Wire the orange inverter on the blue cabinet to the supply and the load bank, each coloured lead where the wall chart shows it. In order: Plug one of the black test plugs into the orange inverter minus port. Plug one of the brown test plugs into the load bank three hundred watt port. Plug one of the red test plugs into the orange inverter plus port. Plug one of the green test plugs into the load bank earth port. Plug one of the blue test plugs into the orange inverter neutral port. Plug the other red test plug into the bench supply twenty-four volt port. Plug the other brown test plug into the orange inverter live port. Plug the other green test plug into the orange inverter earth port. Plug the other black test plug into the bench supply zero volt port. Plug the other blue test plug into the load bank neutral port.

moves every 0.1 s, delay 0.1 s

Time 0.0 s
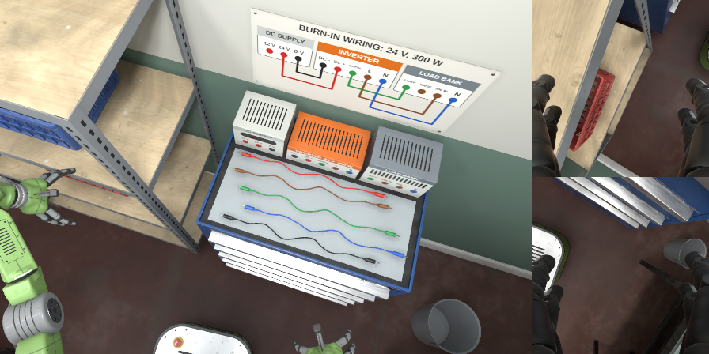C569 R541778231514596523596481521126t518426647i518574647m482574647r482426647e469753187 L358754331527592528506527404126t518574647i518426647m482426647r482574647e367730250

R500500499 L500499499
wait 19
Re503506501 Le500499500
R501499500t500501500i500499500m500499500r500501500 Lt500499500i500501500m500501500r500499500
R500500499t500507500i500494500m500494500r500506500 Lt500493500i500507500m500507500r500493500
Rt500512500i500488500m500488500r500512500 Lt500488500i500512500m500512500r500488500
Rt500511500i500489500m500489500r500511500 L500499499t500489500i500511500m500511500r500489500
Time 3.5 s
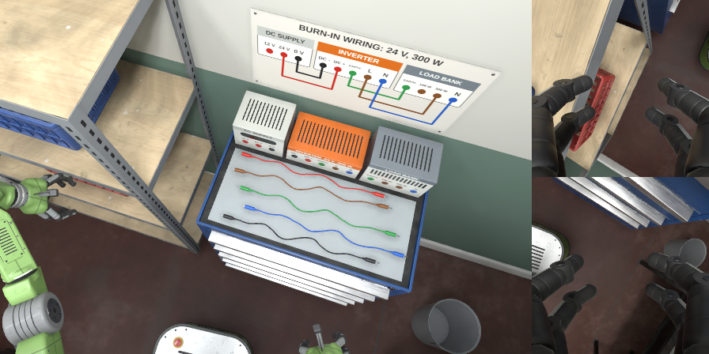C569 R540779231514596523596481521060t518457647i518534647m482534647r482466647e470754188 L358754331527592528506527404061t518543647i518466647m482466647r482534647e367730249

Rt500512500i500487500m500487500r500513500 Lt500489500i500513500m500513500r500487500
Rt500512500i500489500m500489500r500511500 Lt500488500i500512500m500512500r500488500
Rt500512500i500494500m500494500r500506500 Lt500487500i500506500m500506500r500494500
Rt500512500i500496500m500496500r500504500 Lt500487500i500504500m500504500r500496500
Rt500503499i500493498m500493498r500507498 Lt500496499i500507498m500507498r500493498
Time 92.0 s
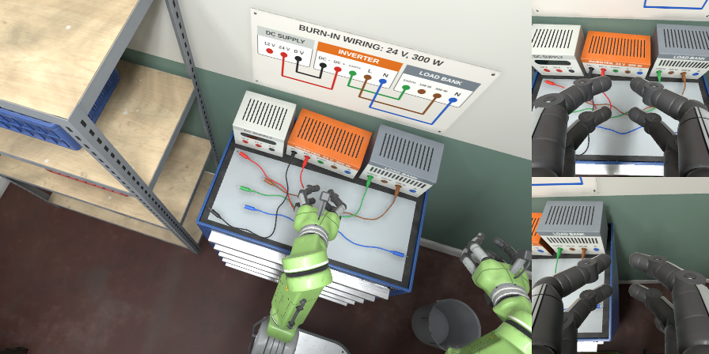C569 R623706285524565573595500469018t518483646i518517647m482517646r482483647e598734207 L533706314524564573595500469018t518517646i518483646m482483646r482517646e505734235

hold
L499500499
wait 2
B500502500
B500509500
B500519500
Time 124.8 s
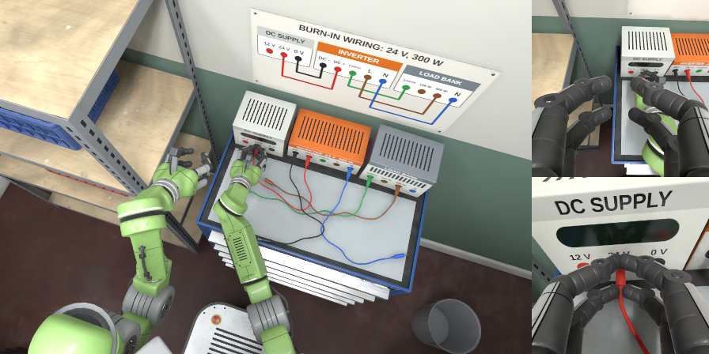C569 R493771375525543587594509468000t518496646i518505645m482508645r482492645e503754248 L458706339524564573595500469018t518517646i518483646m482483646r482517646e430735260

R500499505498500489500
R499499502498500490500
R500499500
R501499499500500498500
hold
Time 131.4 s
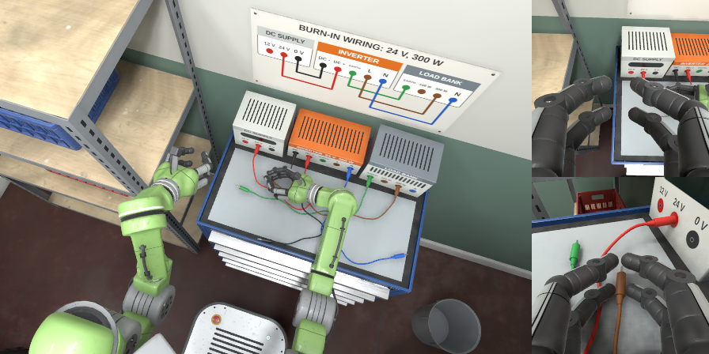C569 R506778354422542546550500586002t518491647i518509647m482512647r482487648e531751252 L458707339524564573595500469018t518517646i518483646m482483646r482517646e430735259

Rm500495499r500508497
R500498499m500494498
R500491499r500509497
R500482499r500509497
R499476499m500493498
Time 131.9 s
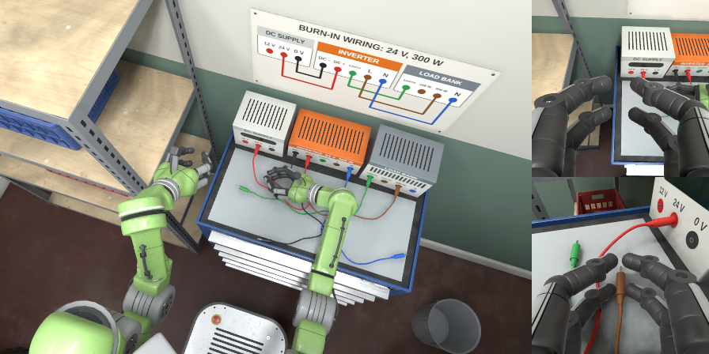C569 R506777354422542546550500586003t518491647i518510647m482512648r482488648e531751252 L458707339524564573595500469018t518517646i518483646m482483646r482517646e430735259

R499476498m500493497r500509496
R499484499m500492497r500509496
Rr500510496
R500499499m500491496
Rm500490496
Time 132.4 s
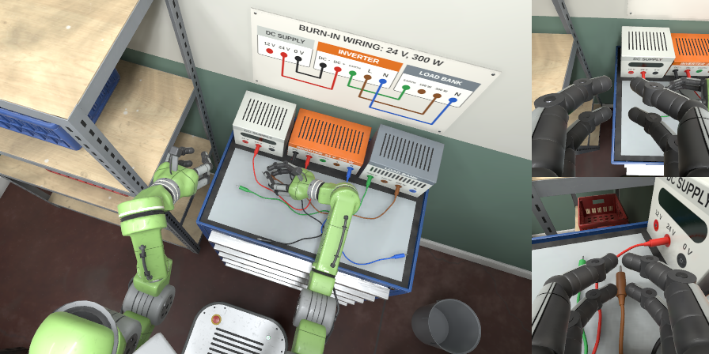C569 R506769354422542546550500586003t518491647i518510647m482512648r482489647e531749252 L458707339524564573595500469018t518517646i518483646m482483646r482517646e430735259

R500499499r500510496
Rm500489496
R501495496500504500500r500511496
R504484487500513500500m500488495
R506474479500520500500
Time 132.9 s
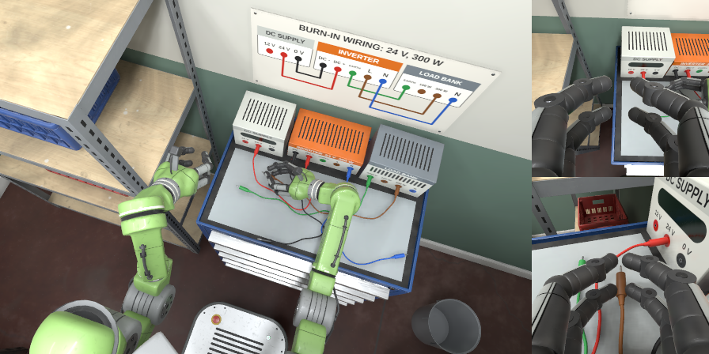C569 R506768354422542547552500586003t518491647i518510647m482512648r482489647e531750251 L458707339524564573595500469018t518517646i518483646m482483646r482517646e430735259

R507469475500524500500m500487495
R507469476500524500500r500512495
R509472479500524500500m500487494
R514476483500524500500m500486494
R519481488500525500500e490505472
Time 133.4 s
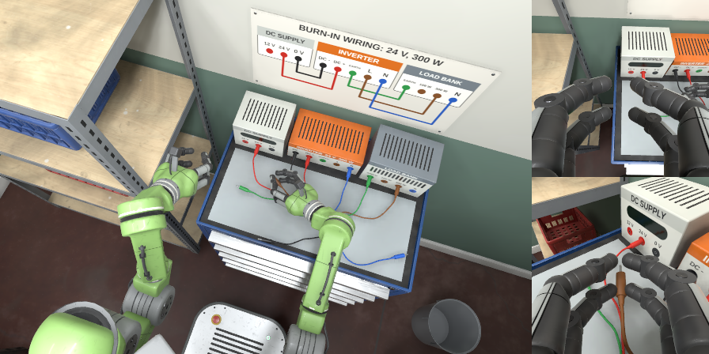C569 R511754343447543573581500559003t518491647i518510647m482512647r482489647e523756229 L458706339524564573595500469018t518517646i518483646m482483646r482517646e430735259

R524486492501525500500m500486494r500513495e492504478
R530492496501524500500m500485494e495503484
R535497499500524500500r500513494e497501489
R539504503500524500500m500485493r500514494e498502495
R540509506500524499500m500485493e499502499
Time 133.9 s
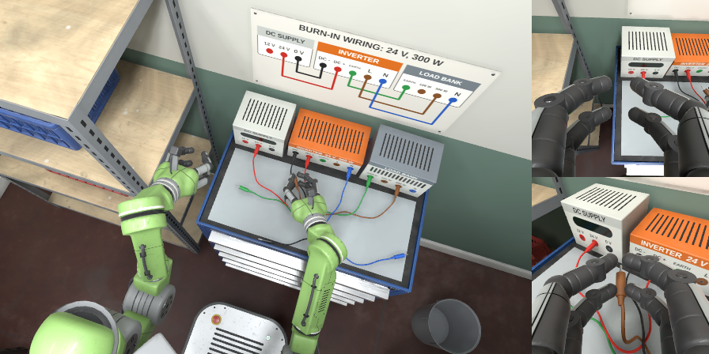C569 R525748341482542589598500519003t518490647i518510647m482511647r482489647e519757218 L458707339524564573595500469018t518517646i518483646m482483646r482517646e430735260

R540515508499524499500m500484493e500504503 Le500500499
R537519509500522499500
R533524510500519500500r500515494
R528527511500516500500m500484493r500515493
R523531512499513499500m500483493
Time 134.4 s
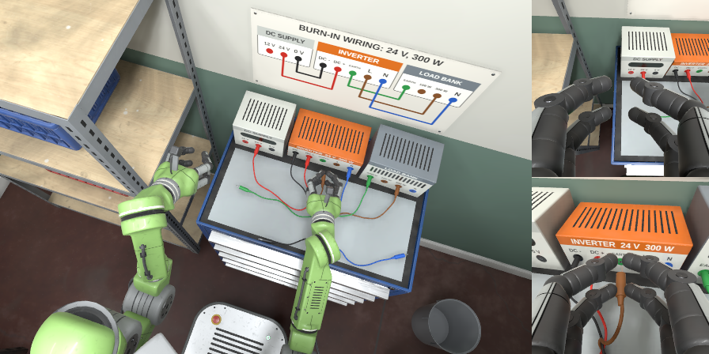C569 R546756345517542589598501481003t518490647i518510647m482511647r482489647e519759220 L458707339524564573595500469018t518517646i518483646m482483646r482517646e430735259

R517531512499509499500m500483492r500516493
R511527512
R506521510500502500500m500482492
hold
Rr500517493
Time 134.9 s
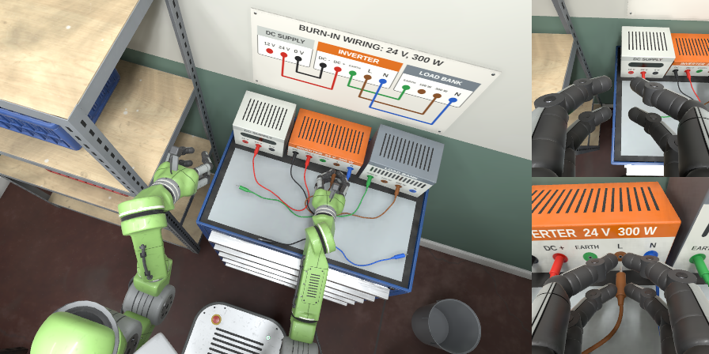C569 R554769351529543586595500468003t518490647i518510647m482511647r482489647e520760224 L458707339524564573595500469018t518517646i518483646m482483646r482517646e430735259

Rr500517492
Rm500481491
hold
R500501500r500518492e500493500
R502501506500498500500e502492506
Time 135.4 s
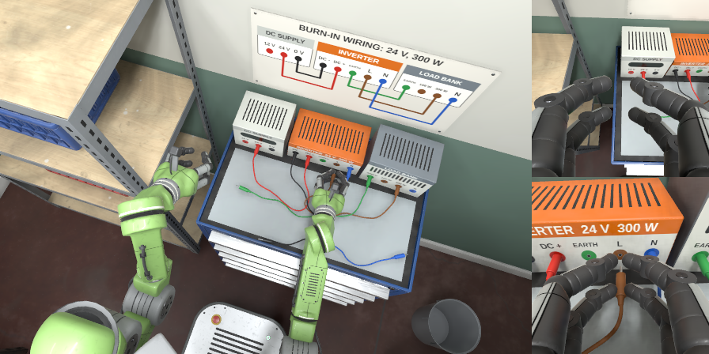C569 R554770351529543586595500468003t518490647i518510647m482511647r482489647e520761224 L458707339524564573595500469018t518517646i518483646m482483646r482517646e430735259

R505501513500496500500m500480491
R506501514
R504499512501499499500
R502499508504500498500m500480490r500519491
R502499506507500498500
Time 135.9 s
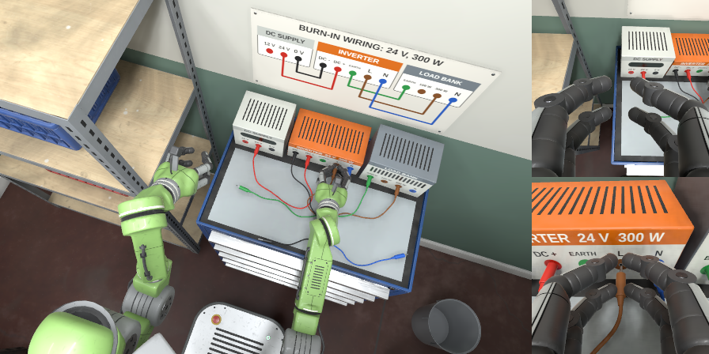C569 R556771357526543587596500471003t518490647i518510647m482511647r482489647e522758229 L458707339524564573595500469018t518517646i518483646m482483646r482517646e430734259

R502499505507500498500m500480490
R502499505505500498500t500498500i500501500m500481491r500518491
R501499503t500493500i500507500m500487492r500512492
R500499500t500490500i500510500m500492493r500508493
Rt500493500i500508500m500494494r500507494
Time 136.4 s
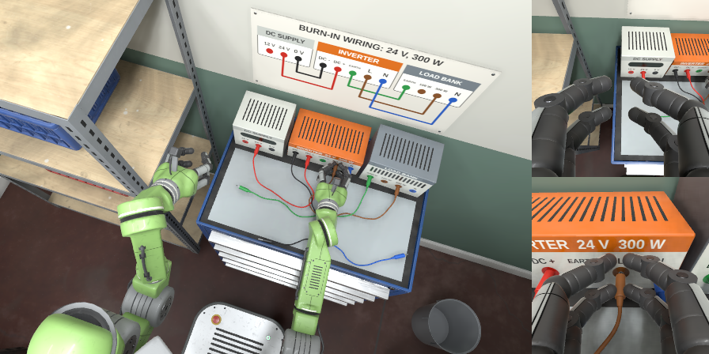C569 R557770359527535590596499471008t518488647i518511647m482510646r482488646e522759229 L458707339524564573595500469018t518517646i518483646m482483646r482517646e430734259

Rm500495495r500506495
Rm500497497r500505497
Rm500498499r500504498
Rm500499500r500503499
Rm500500501r500501500
